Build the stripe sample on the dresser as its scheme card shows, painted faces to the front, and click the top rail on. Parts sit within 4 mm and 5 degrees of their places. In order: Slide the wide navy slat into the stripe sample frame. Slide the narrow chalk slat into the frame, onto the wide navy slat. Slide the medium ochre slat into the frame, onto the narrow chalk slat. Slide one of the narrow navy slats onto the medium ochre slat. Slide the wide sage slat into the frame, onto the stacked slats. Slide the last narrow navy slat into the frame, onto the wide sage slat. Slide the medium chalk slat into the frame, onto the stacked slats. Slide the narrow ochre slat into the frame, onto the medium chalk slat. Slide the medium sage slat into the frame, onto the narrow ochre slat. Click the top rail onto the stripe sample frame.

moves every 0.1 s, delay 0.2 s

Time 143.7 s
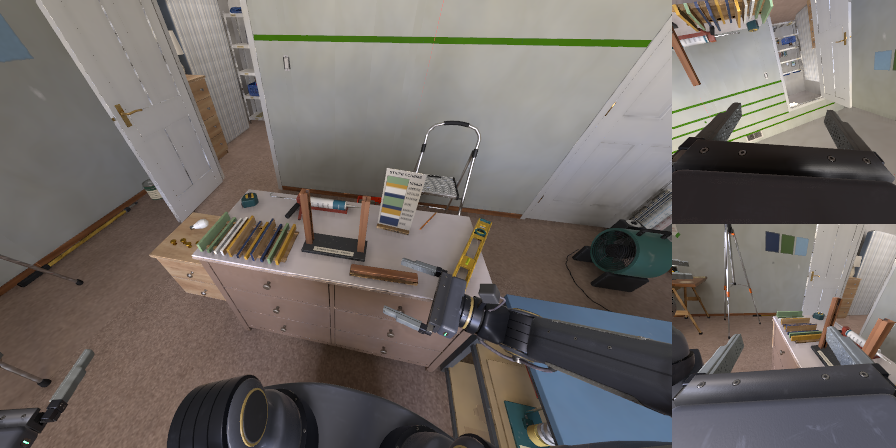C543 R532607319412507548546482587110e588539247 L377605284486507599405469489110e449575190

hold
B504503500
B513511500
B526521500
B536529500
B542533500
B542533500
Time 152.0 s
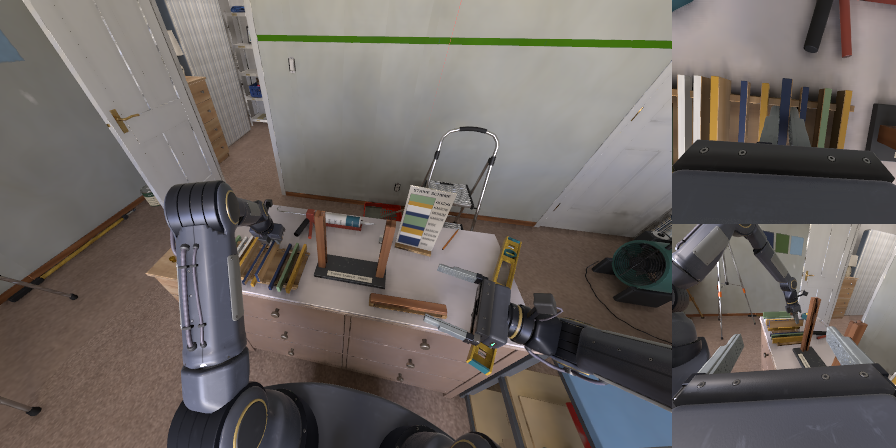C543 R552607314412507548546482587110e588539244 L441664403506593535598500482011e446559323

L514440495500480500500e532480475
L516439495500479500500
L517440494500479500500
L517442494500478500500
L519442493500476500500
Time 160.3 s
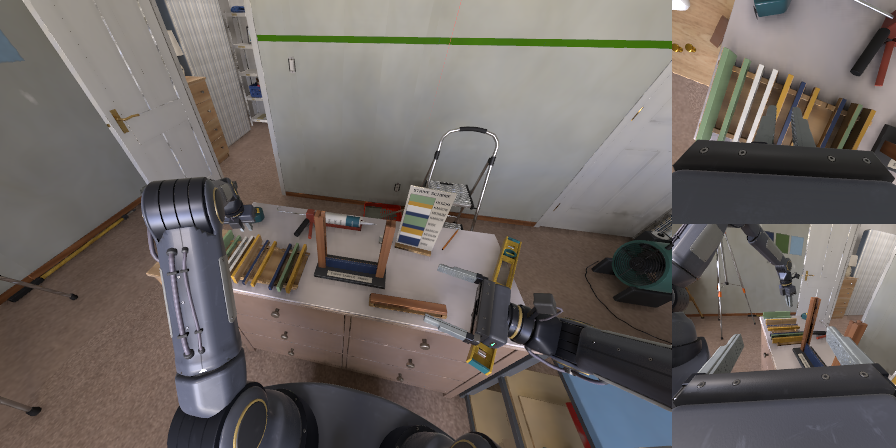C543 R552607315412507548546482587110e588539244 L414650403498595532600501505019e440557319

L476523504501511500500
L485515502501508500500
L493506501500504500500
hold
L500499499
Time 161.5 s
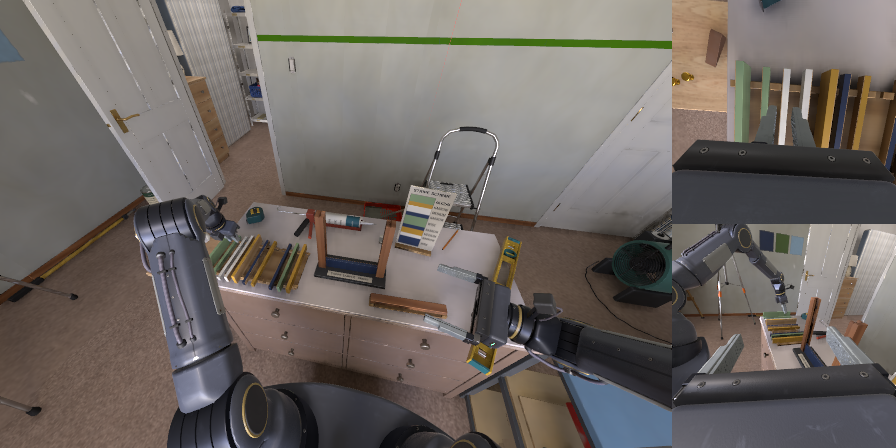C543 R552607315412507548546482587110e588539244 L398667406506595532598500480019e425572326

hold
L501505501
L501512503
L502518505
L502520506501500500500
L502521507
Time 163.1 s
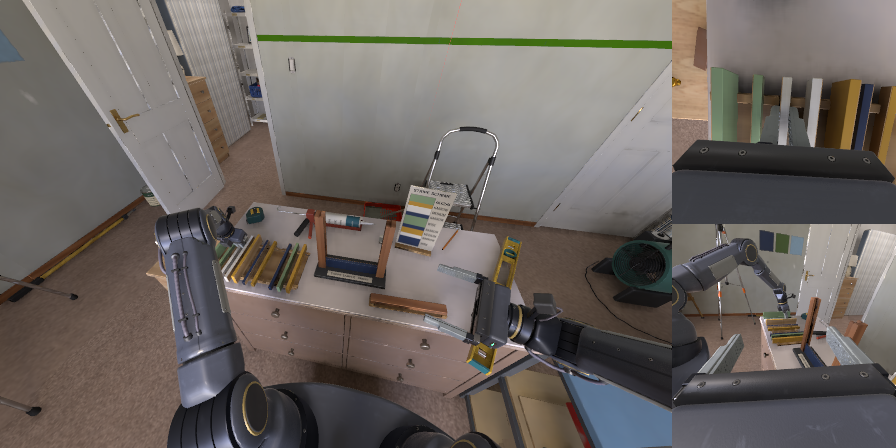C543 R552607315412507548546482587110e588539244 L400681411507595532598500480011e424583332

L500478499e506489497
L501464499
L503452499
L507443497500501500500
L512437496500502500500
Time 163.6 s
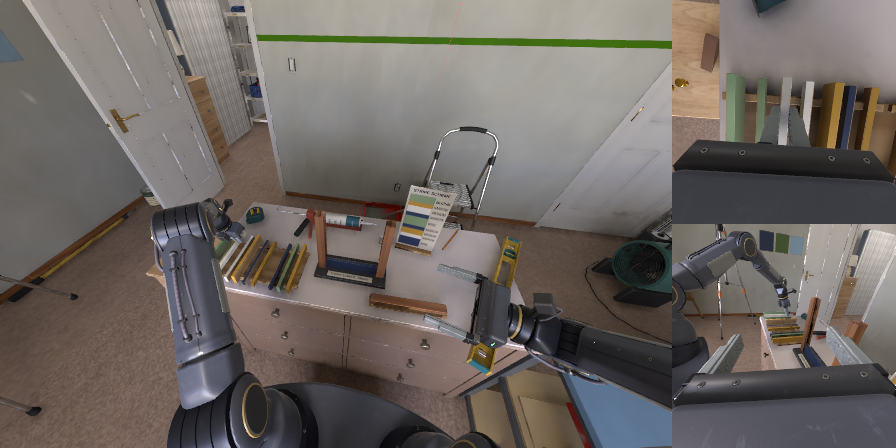C543 R552607314412507548546482587110e588539244 L400673411507594532598500480011e426578330

L515435496500503500500
L516436496500503500500
L516437495500503500500
L517436495500503500500
L518438495499504500500
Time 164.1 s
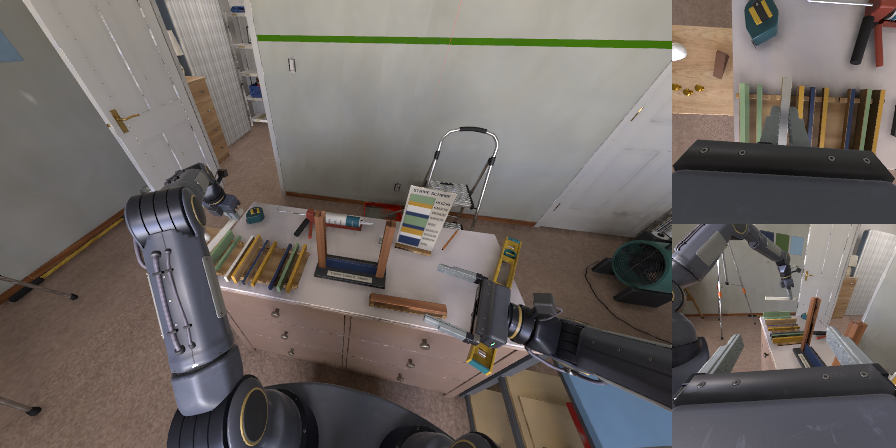C543 R552607315412507548546482587110e588539244 L406637409508594532597500476011e431563321

L521438494499505500500
L529442492500508500500
L538447490500511499500
L547457487500515500500
L555469486500518500500
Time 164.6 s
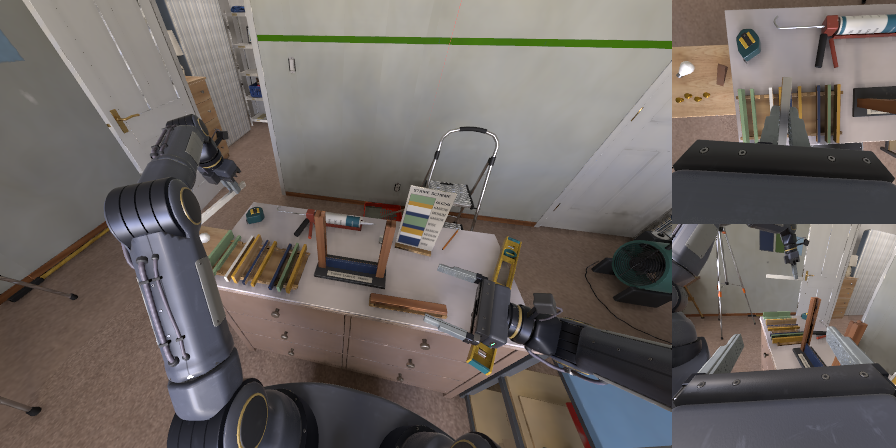C543 R552607315412507548546482587110e588539244 L419605406511594531594500465011e435554314

L561482484500521500500e516487488
L564493483500523500500e515489489
L564503482500524500500e513491490
L564508482500524499500
L563510483500523499500
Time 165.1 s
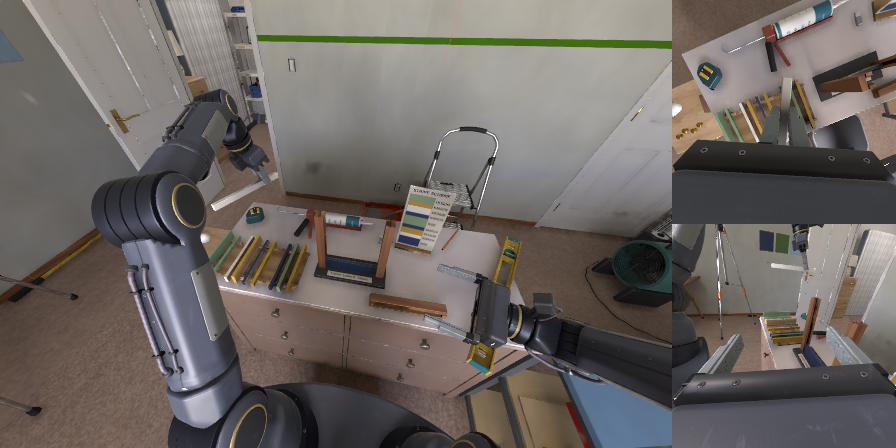C543 R552607315412507548546482587110e588539244 L450594399521595525575501434011e442547307

L564511482500524500500
L564511482500524500500
L562510482500524500500
L561511482500523500500
L563511482500523500500
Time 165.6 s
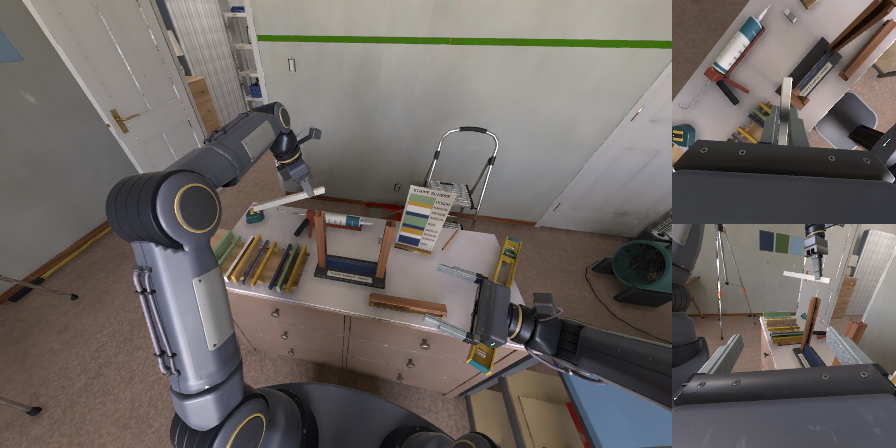C543 R552607315412507548546482587110e588539244 L484600390530595513539501408011e449545305

L563511482500524500500
L561510482500524499500
L554510484500521499500
L545508487500517500500
L532505490500512500500
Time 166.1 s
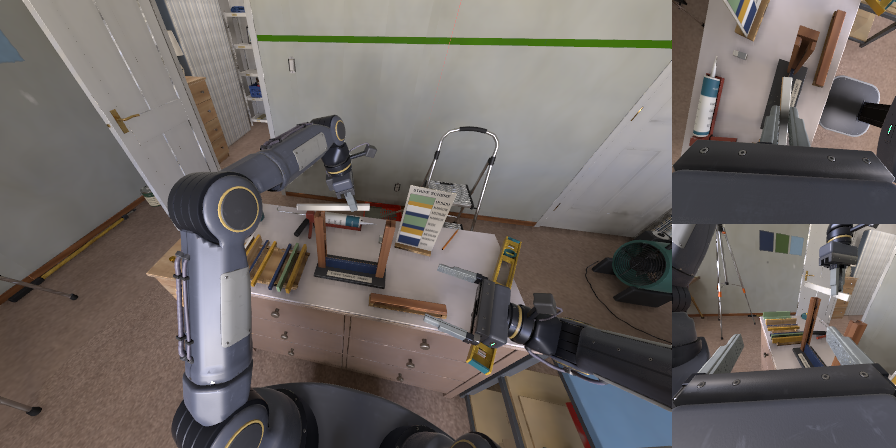C543 R552607315412507548546482587110e588539244 L517606381533595499496500400011e460548311

L522503493500508500500
L509501496500504499500
L502500498
hold
hold
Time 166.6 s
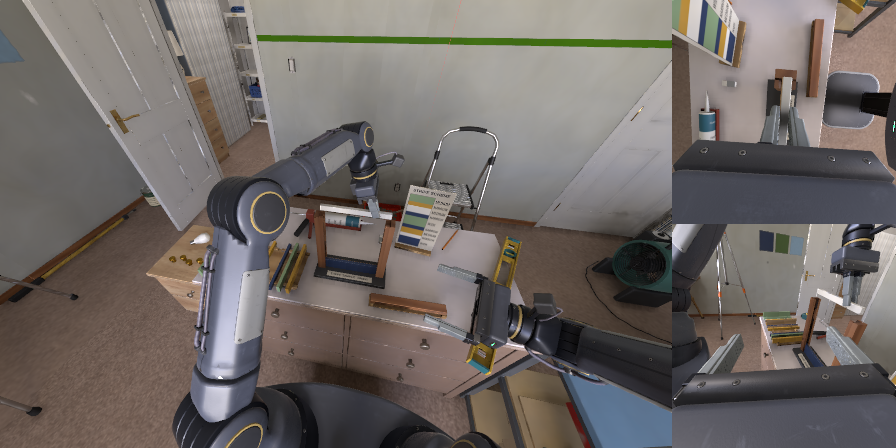C543 R552607315412507548546482587110e588539244 L530609377532595494479500402011e469553315

hold
hold
L498499499
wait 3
L498506500
L498513500500500501500
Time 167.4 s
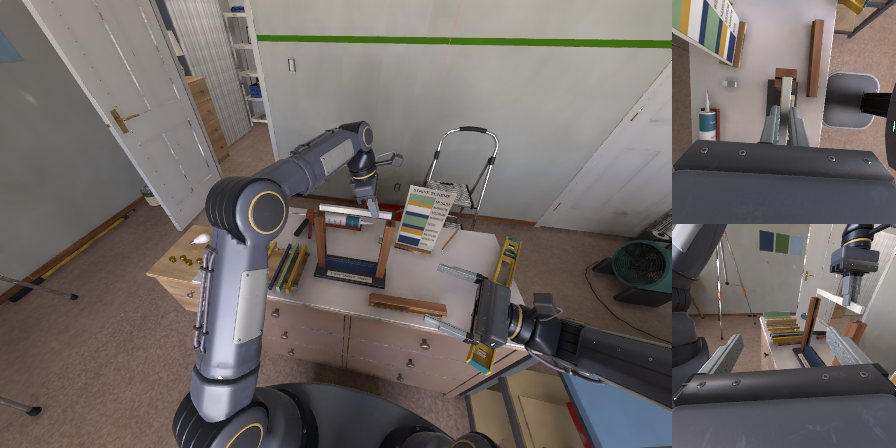C543 R552607315412507548546482587110e588539244 L530608378532594494480500402011e468553315

L499515499
L499514499e503501500
L499514499
L499517499
L499527499
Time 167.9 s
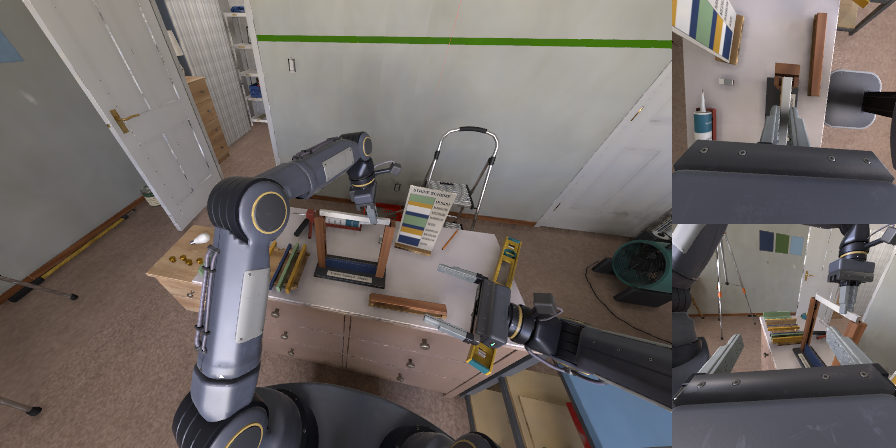C543 R552607315412507548546482587110e588539244 L530615378531595494480500402011e469553316

L499536500
L499543499
L499548499
L499551499
L499549499
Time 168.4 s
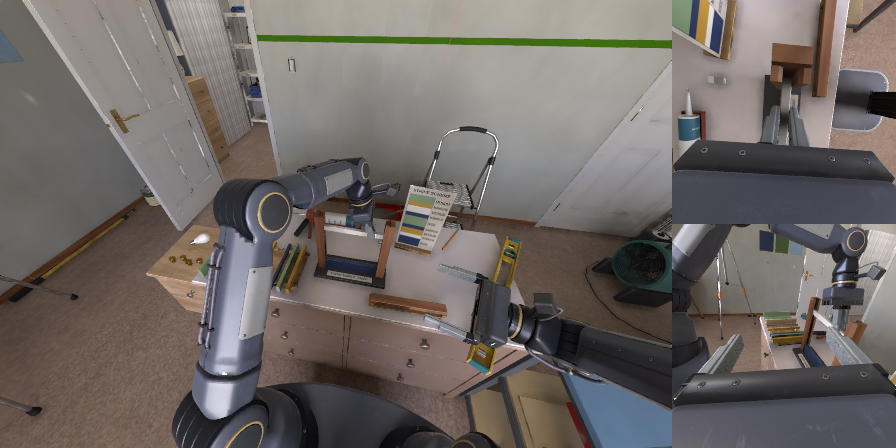C543 R552607315412507548546482587110e588539244 L530633378531595493480500402011e469555319

L499548499
L499545499
L499538499
L499529499e507512509
L499519499e506509506
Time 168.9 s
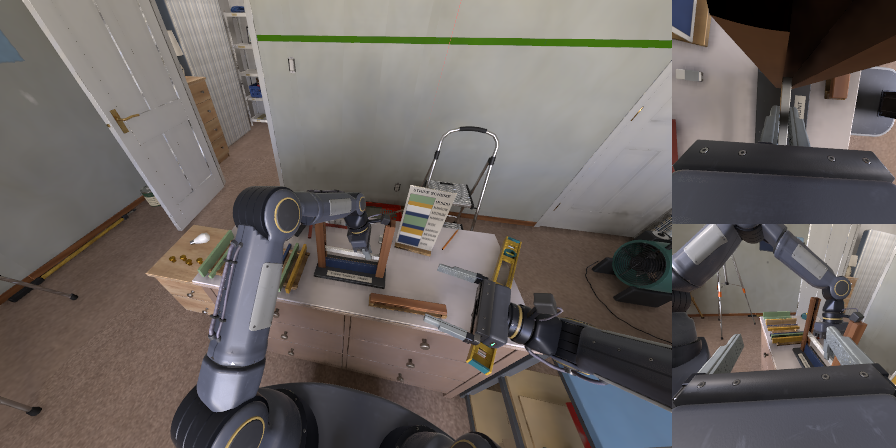C543 R552607315412507548546482587110e588539244 L530660378531595493480500402011e471564326

L499513499500500500510e503507504
L499507499500500500508
hold
hold
hold
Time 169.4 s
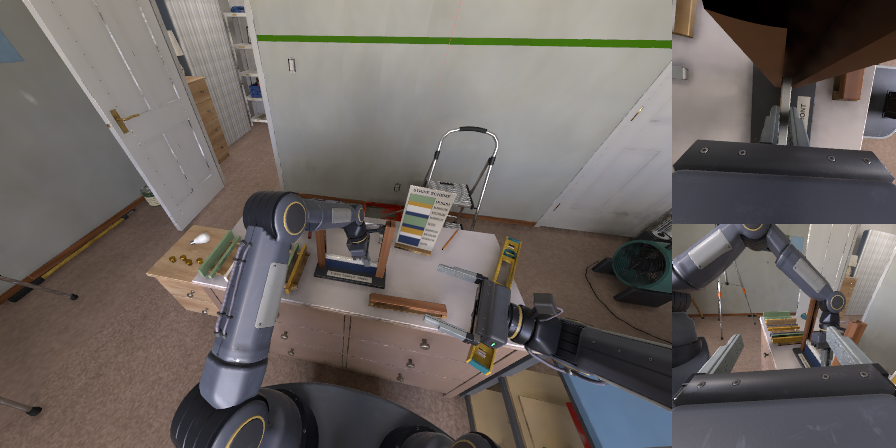C543 R552607315412507548546482587110e588539244 L530668378532595493480500402011e473568329

hold
hold
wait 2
L499491499
L499480499
L499466499
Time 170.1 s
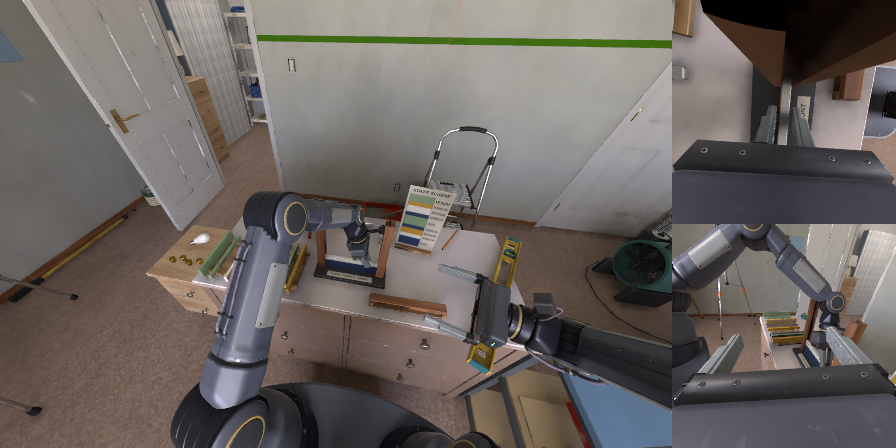C543 R552607315412507548546482587110e588539244 L530668378531595493480500402019e473568329

L499455500
L499445500
L500440499
L500437499
L499437499
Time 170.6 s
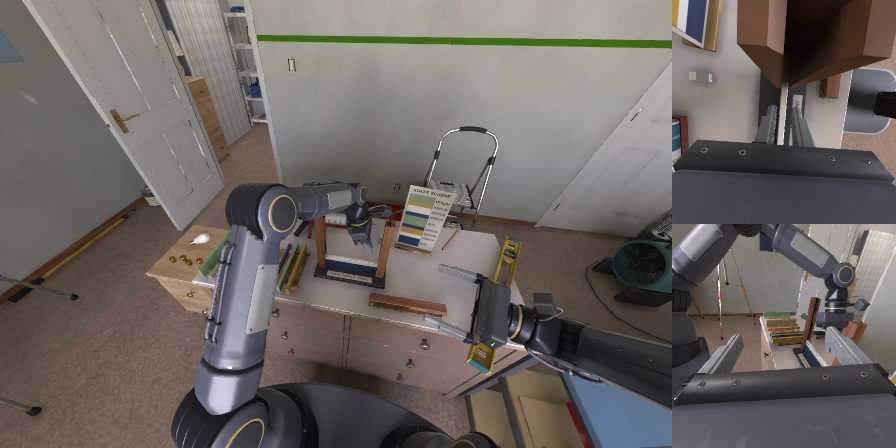C543 R552607314412507548546482587110e588539244 L530646378531595494480500402019e470560323

L498437500
L496439500500498499500
L488448502500493499500
L478461504500487500500
L468479507500482500500e487488486
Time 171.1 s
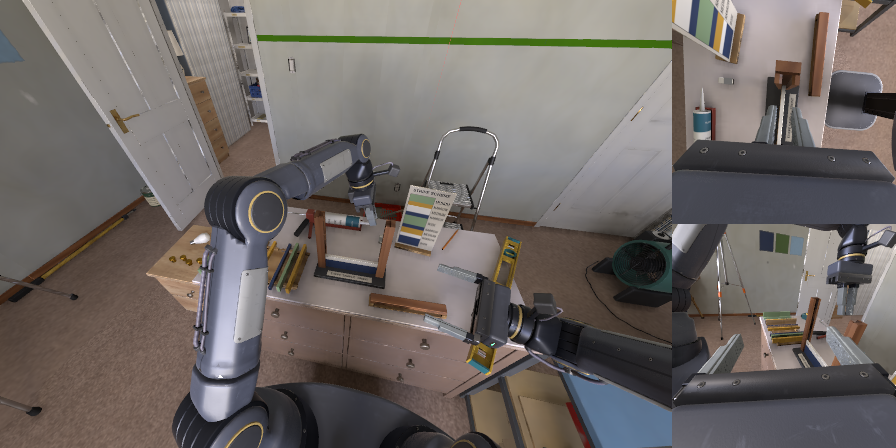C543 R552607315412507548546482587110e588539244 L529612378532594495482500402019e467553316

L460491509500478500500
L455498509500475499500
L454500510500474499500
L453500510500474500500
L454500510500474500500
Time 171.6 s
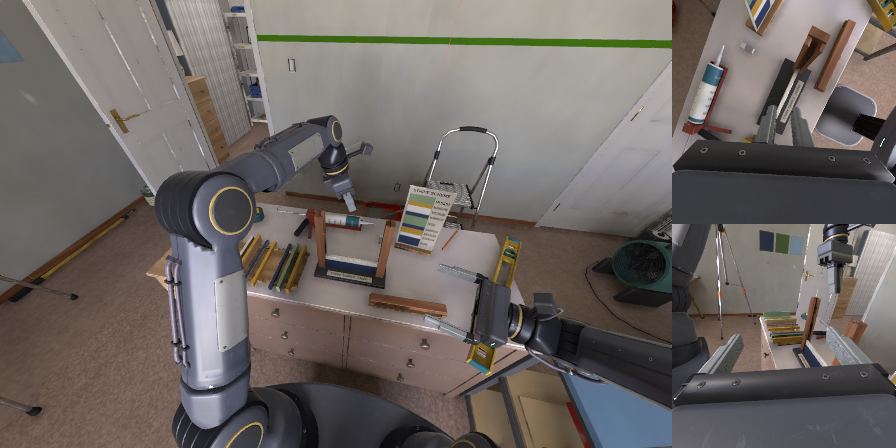C543 R552607315412507548546482587110e588539244 L510604382533594507520500402019e459546308

L455499510500474500500
L453500510501474500500
L454504509501474500500
L456509508500475500500
L458518508500475500500
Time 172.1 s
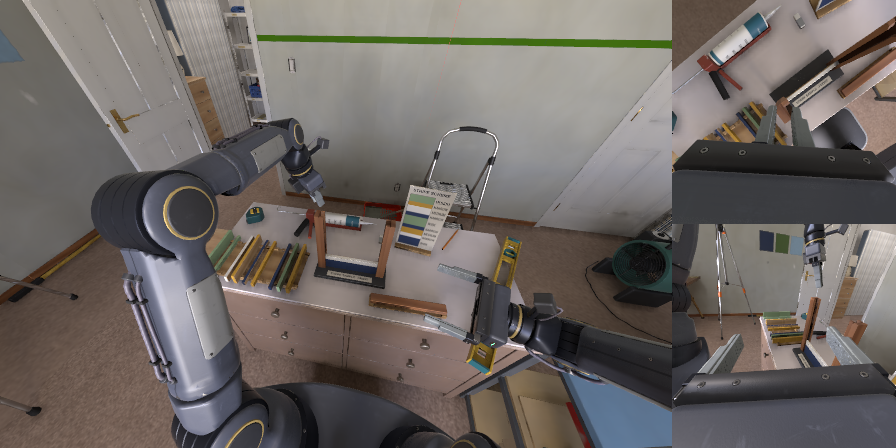C543 R552607315412507548546482587110e588539244 L485605388526594522564500423019e450542301

L460529508500474500500
L468543506501476500500
L478554504501480500500e508504511
L488559502500485500500e512508517
L496560500500490500500e513511522
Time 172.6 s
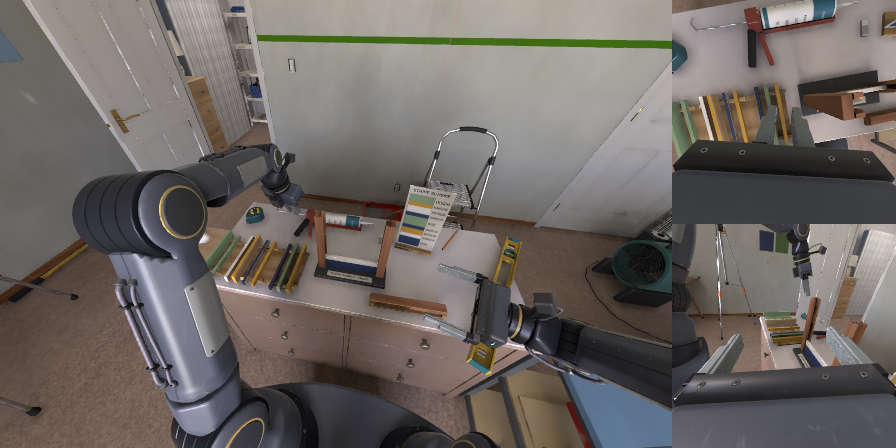C543 R552607315412507548546482587110e588539244 L466621393514594532591500459019e448542299

L500561499500492500500
L502561498501493500500
L503552498501494500500
L502545498500496500500
L501532499500497500500
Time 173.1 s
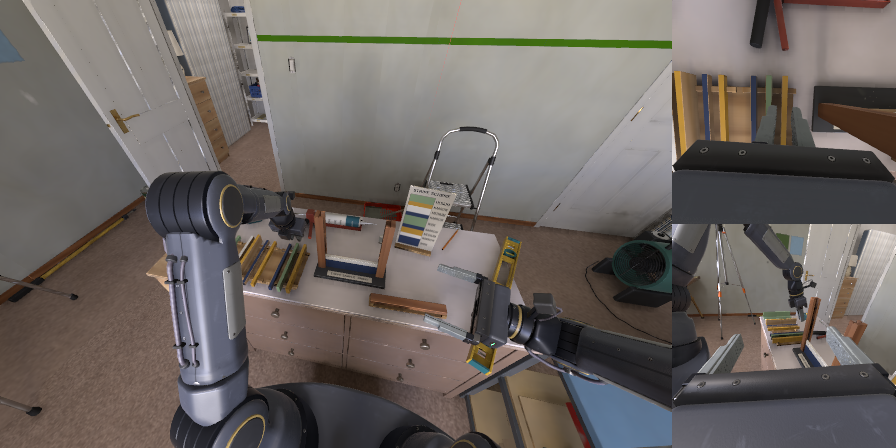C543 R552607315412507548546482587110e588539244 L464654393509594534597500476019e454548311

L500520499500498500500
L501509498
L500502499
hold
hold
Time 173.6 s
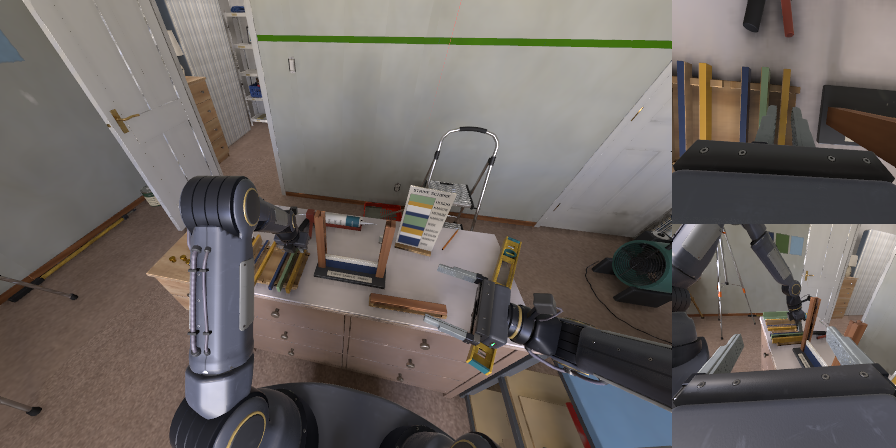C543 R552607315412507548546482587110e588539244 L465667393507594534598500480019e457554319

L501508503
L502518506
L502525508
L501525509501499500500
L501522508
L501517506500500500481
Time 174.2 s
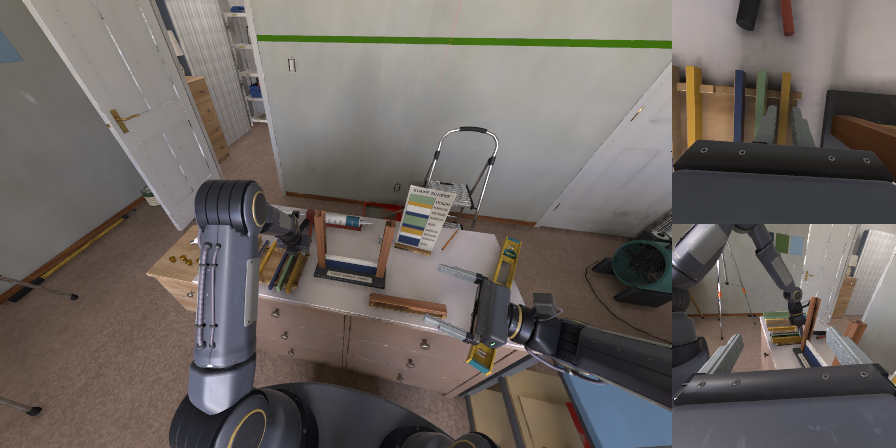C543 R552607315412507548546482587110e588539244 L465675396507594534598500480019e458559323

L500509503
hold
L500499499
L500498498
L500490499
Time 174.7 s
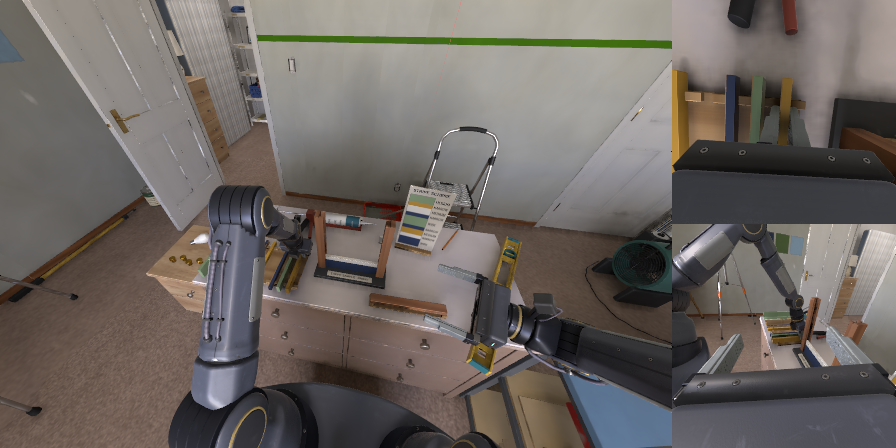C543 R552607315412507548546482587110e588539244 L466681398507594534598500480011e459565329

L500478499
L500464499501501500500
L498453499500502500500
L497442501500508500500
L495436501500513500500
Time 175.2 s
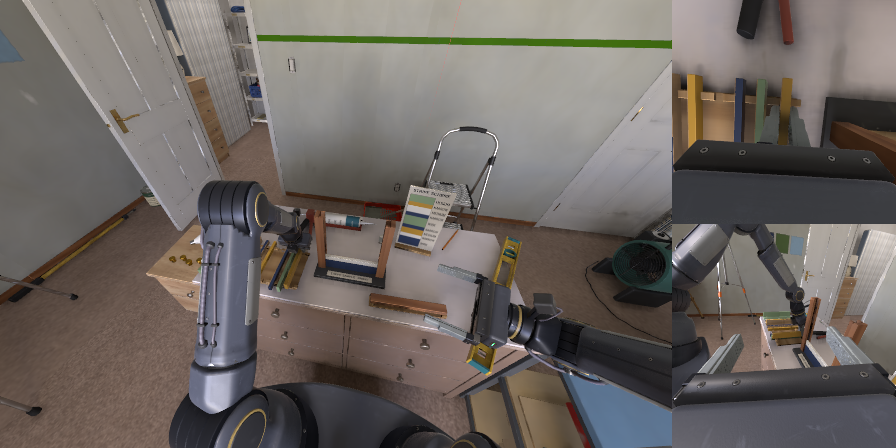C543 R552607314412507548546482587110e588539244 L466670398507594535598500479011e458560324

L494436501500517500500
L493434501500519500500e480485478
L493435501500519500500
L494435501500519500500
L497436499500520500500
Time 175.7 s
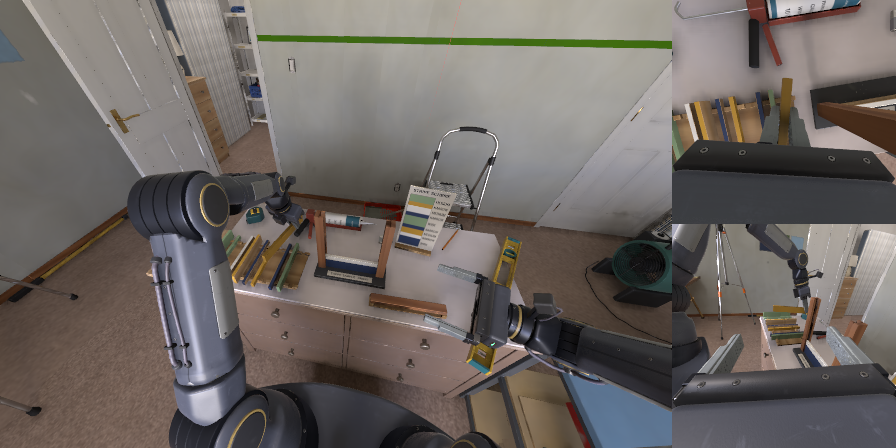C543 R552607315412507548546482587110e588539244 L463636399516594531589500454011e449548311

L501435498500522500500
L510441495499524500500
L521450492499526500500
L536464487500527500500
L548478483500527499500
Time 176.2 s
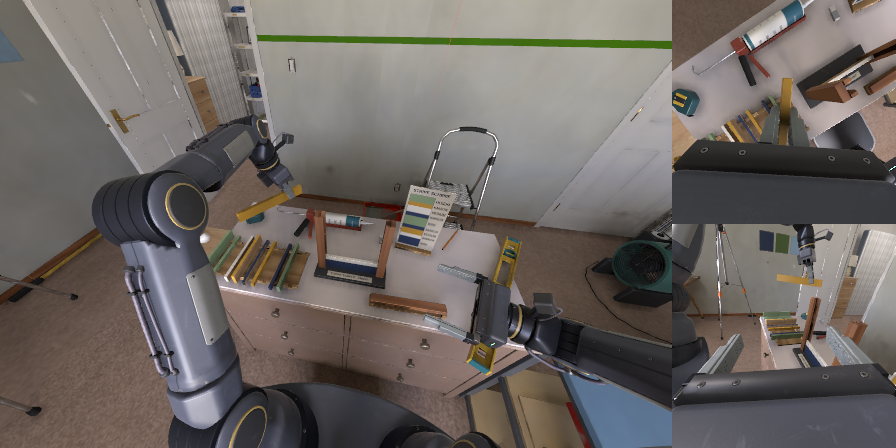C543 R552607315412507548546482587110e588539244 L465603398527594522563500422011e443546306

L556494481500525500500
L560505481500522500500
L561512480500520500500
L561515480500519500500
L561517480500519500500
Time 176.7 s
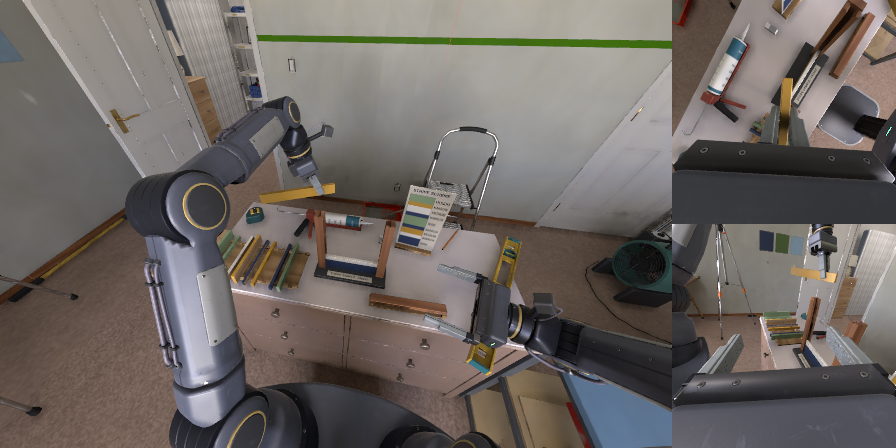C543 R552607315412507548546482587110e588539244 L493598389534594508522500402011e449547309

L559517481500519500500e528508510
L552514483500517499500e527509509
L544511485500514499500
L531508489500510500500
L519505492500506500500
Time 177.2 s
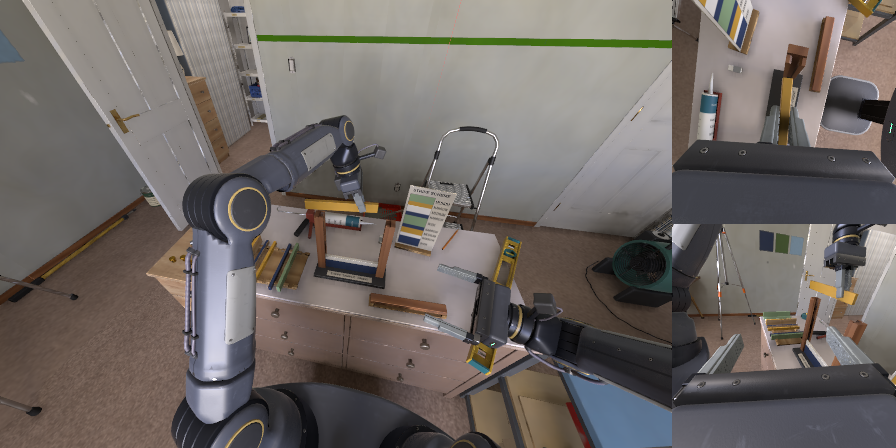C543 R552607315412507548546482587110e588539244 L523606380535594496488500401011e462551314

L509502496
hold
hold
hold
L498506499500501500500
L498513499
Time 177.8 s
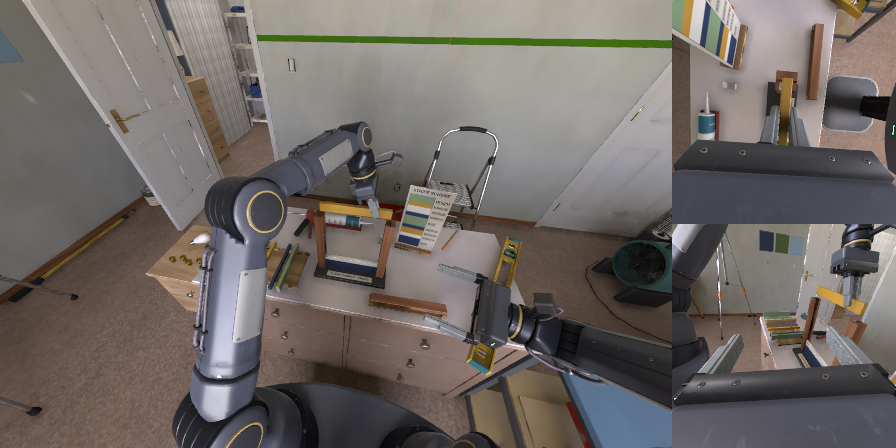C543 R552607315412507548546482587110e588539244 L531608378534594493481500402011e468553316

L499515499
L499514499
L499517499
L499523499
L499534499
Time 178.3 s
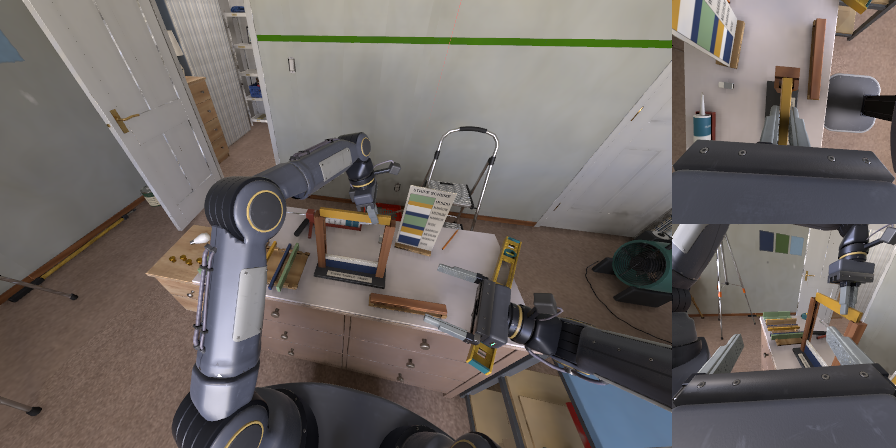C543 R552607315412507548546482587110e588539244 L531615378534594493480500402011e467554317

L499543499
L499549499
L500552499
L499553499
L499550499
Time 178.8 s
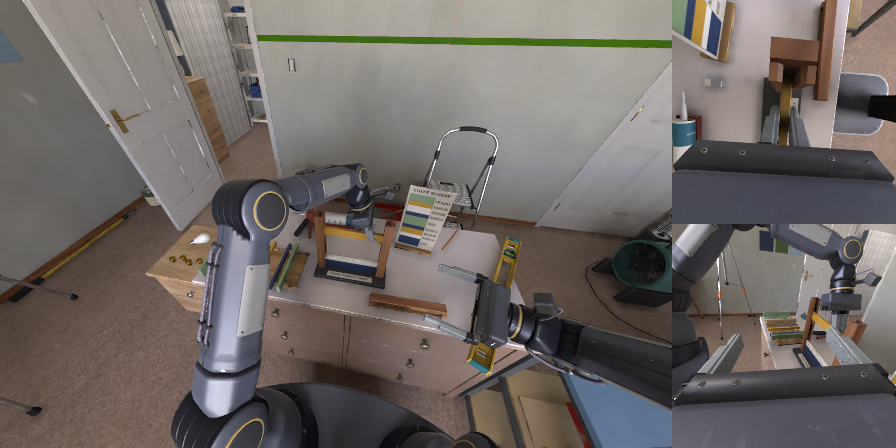C543 R552607315412507548546482587110e588539244 L531637378534594493480500402011e467557320

L499542499
L499532499
L499522499
L499514500501500500510
L499507499501500500508
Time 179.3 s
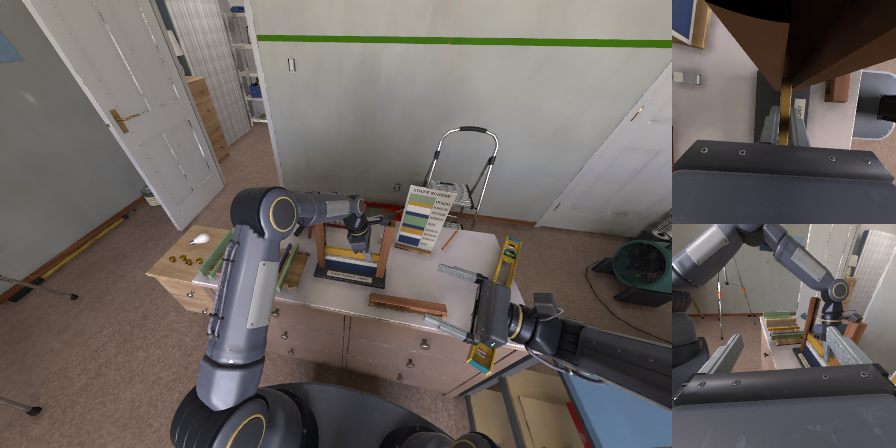C543 R552607314412507548546482587110e588539244 L531660377534594493480500402011e469565327

L499502499
hold
hold
hold
hold
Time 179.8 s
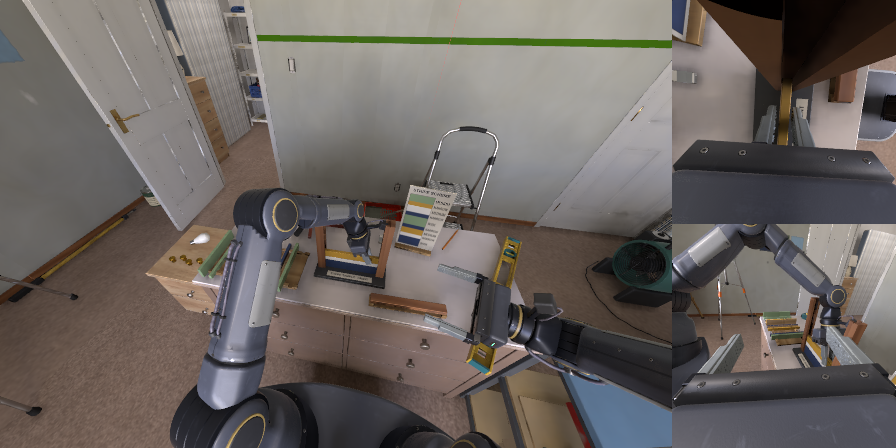C543 R552607315412507548546482587110e588539244 L531663378534594493480501402019e469567329

hold
L499490499
L499479499
L500465499e501486489
L499455499
L499446499
L499439500
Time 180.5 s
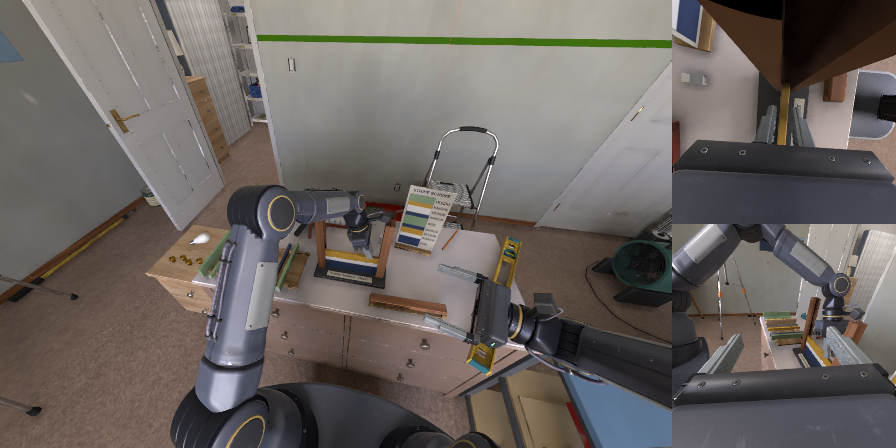C543 R552607314412507548546482587110e588539244 L531653377534594494480501402019e469563326

L500436499
L499436499
L495439500499498500500
L489444502499495501500
L475460505500489501500
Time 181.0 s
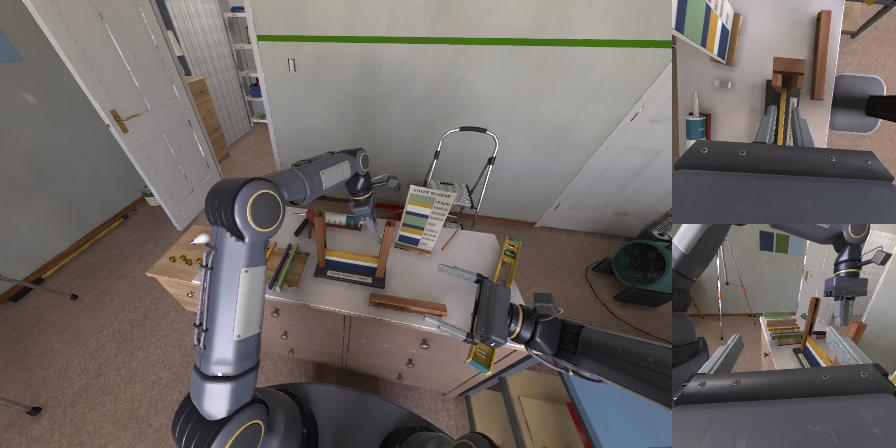C543 R552607315412507548546482587110e588539244 L530620378534594494480501402019e466554318

L462474508500483500500
L450488510500478500500
L445496512500475500500
L442499512500474500500
L443500512499474500500
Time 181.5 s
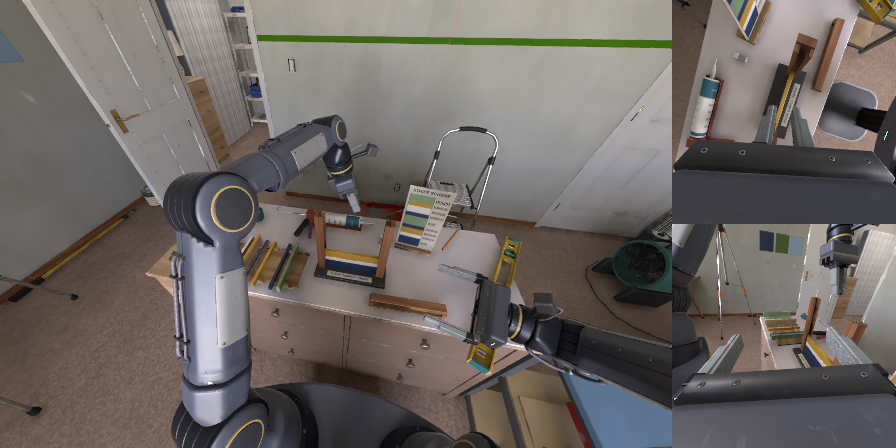C543 R552607315412507548546482587110e588539244 L513605382534594503509500400019e459548311

L443501512499474501500
L443502512500474501500
L445505511500474501500e490495489
L447511511500474501500
L448521511500474501500
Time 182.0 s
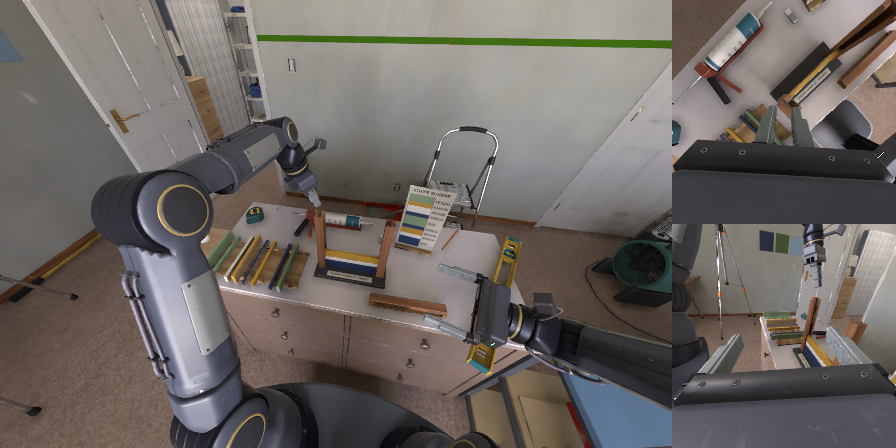C543 R552607315412507548546482587110e588539244 L483605389529594518554500416019e447544303

L451531509500475501500
L458541508500476500500
L467550506500479500500
L476558504500482501500
L484561502500485501500
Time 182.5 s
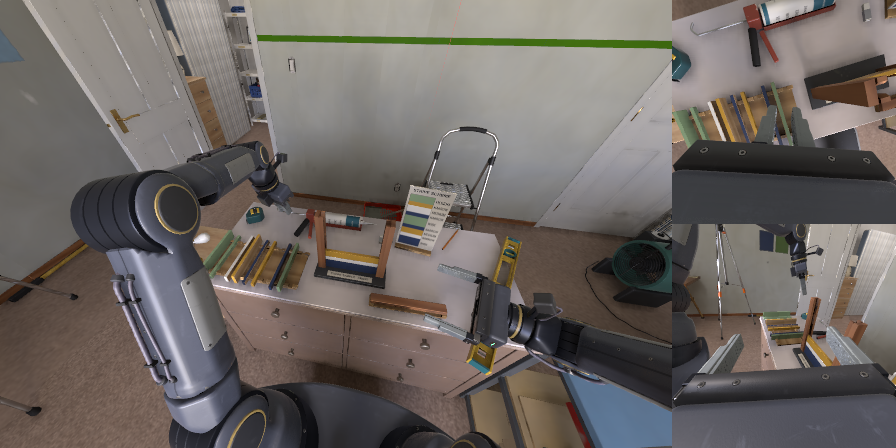C543 R552607315412507548546482587110e588539244 L458621394517594528586499449019e444543302

L489559501500488500500
L491559501500489500500
L492554500500490500500
L493544500501492501500
L495531500501494501500
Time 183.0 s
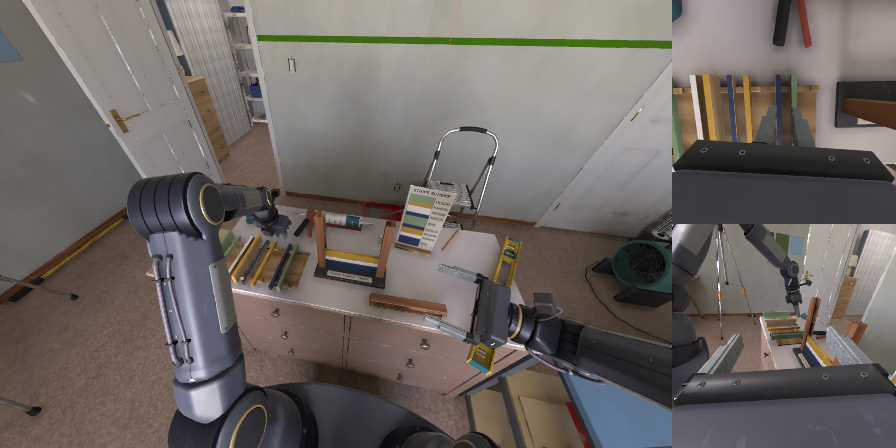C543 R552607315412507548546482587110e588539244 L450654396509595531596500472019e446550313

L497520499500496500500
L498510499
hold
hold
hold
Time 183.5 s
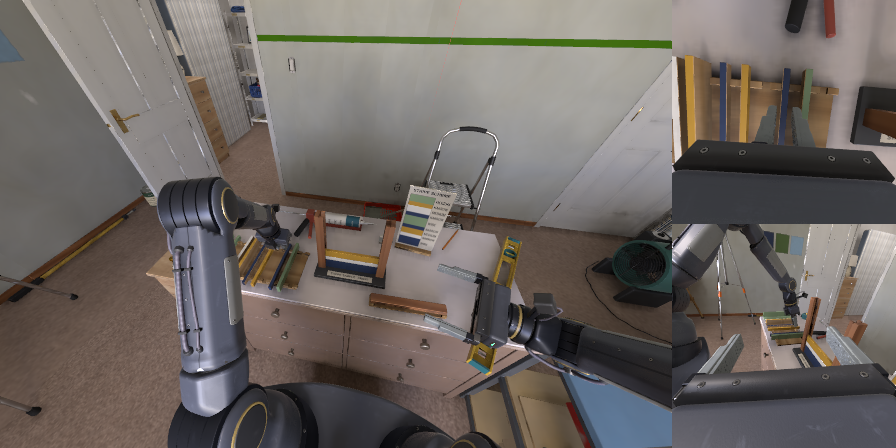C543 R552607315412507548546482587110e588539244 L448667396506595531598500480019e447557320

hold
hold
L501499500
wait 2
L500499499
hold
L500500499
L500508502
L501518505501500500500
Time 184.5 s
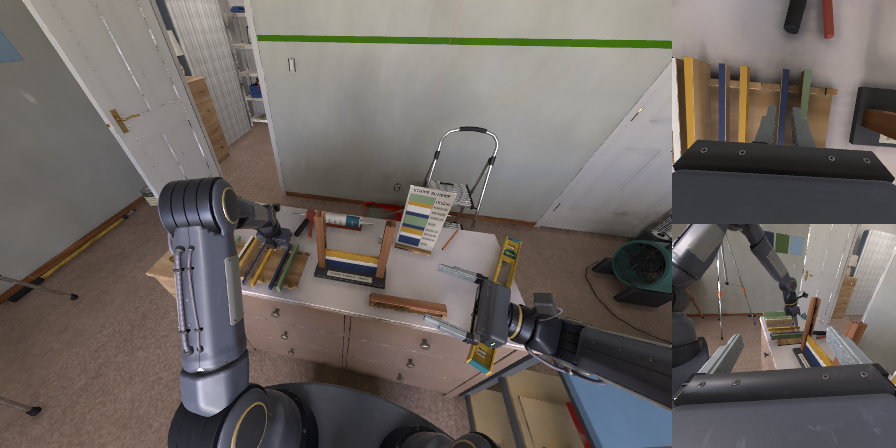C543 R552607315412507548546482587110e588539244 L448666396506595531598500480019e447557321

L501524507
L501525507
L501523507
L501518505500500500481
L501509503
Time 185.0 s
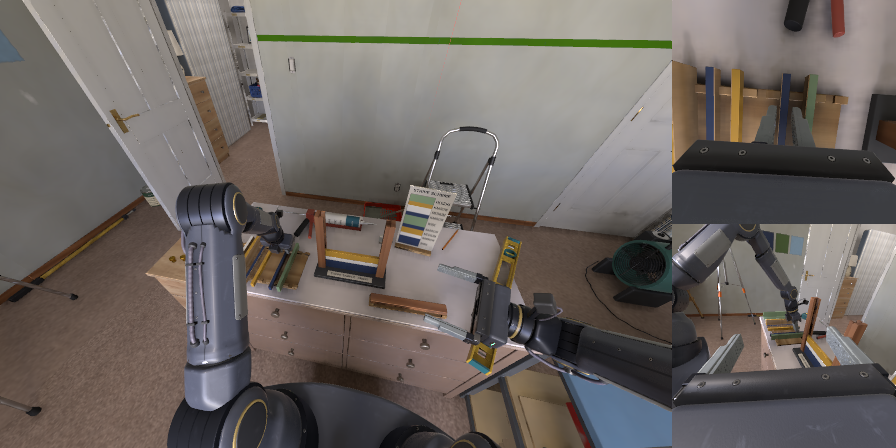C543 R552607315412507548546482587110e588539244 L449677399506595532598500480019e447563326

hold
hold
hold
hold
L500498499
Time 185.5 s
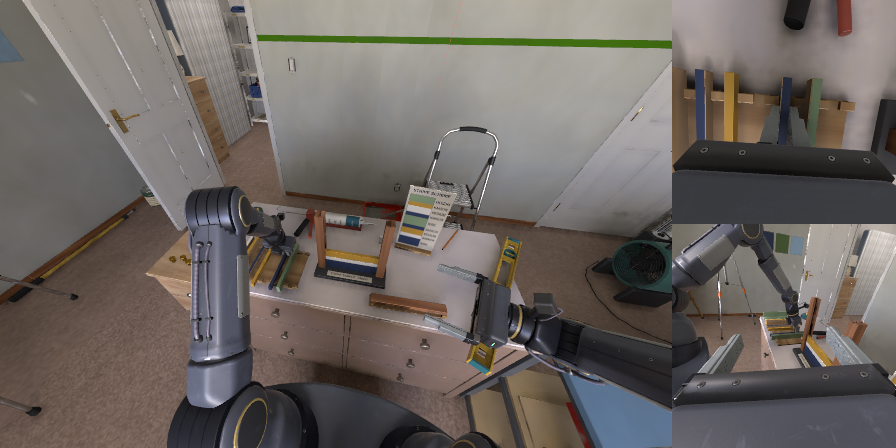C543 R552607315412507548546482587110e588539244 L449681401506595532598500480011e448567329

L500490499
L500479499e504488492
L500464499e505481485
L503452499500502500500e504476479
L509443497500505500500e502474474
L514438495500509500500e500474472
